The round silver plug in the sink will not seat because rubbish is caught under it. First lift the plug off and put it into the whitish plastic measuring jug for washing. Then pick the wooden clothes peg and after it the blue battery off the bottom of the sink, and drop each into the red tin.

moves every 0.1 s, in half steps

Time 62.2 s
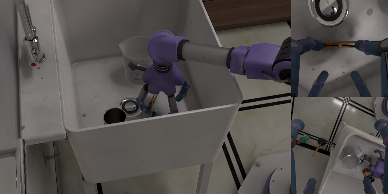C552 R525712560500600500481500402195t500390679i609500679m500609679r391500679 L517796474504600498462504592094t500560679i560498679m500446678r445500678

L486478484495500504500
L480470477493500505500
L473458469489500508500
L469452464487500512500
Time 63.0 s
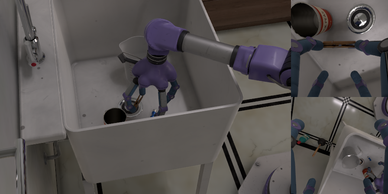C552 R525712560500600500481500402195t500390679i609500679m500609679r391500679 L504778459490598482460512591094t500560679i560498679m500446678r445500678

L449450450477502520500
L448460453476502521500
L453480460477502520500
L458496468479502519500
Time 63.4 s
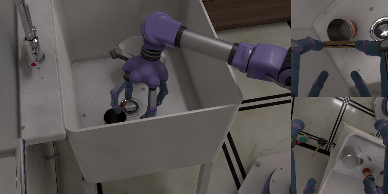C552 R525712560500600500481500402195t500390679i609500679m500609679r391500679 L493770449476591467459521589094t500560679i560498679m500446678r445500678

L469510477483502516500
L477516484486502513500
L484516492490502511500
L491512495492502507500
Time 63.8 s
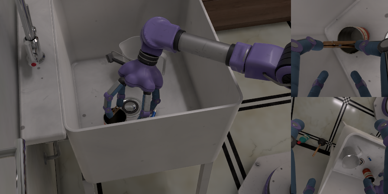C552 R525712560500600500481500402195t500390679i609500679m500609679r391500679 L487772445468585459457526587094t500560679i560498679m500446678r445500678

L496506498
hold
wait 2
Lt500498500i497502500
Lt500501500i499500500
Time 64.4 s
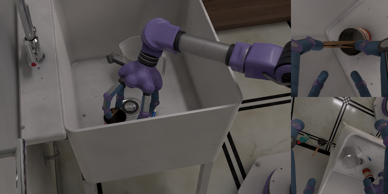C552 R525712560500600500481500402195t500390679i609500679m500609679r391500679 L487773444466584457457527586094t500560679i560498679m500446678r445500678

Lt500502500i502500500m500498500r498500500
Lt500504500i504500500m500495500r495500500
Lt500510499i511501499m500487500r487500500
Li509502500
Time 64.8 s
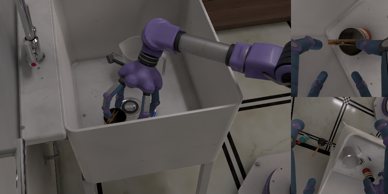C552 R525712560500600500481500402195t500390679i609500679m500609679r391500679 L487773444466584457457527586104t500565679i564498679m500441678r440500678

Lt500505500i505502500m500491501r491500501
Lt500500501
Lt500499500m500498500
Lt500499500m500499500
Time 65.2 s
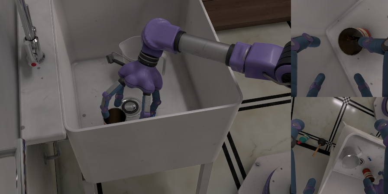C552 R525712560500600500481500402195t500390679i609500679m500609679r391500679 L487773444466584457457527586118t500570679i570500679m500432679r432500679

hold
hold
hold
hold
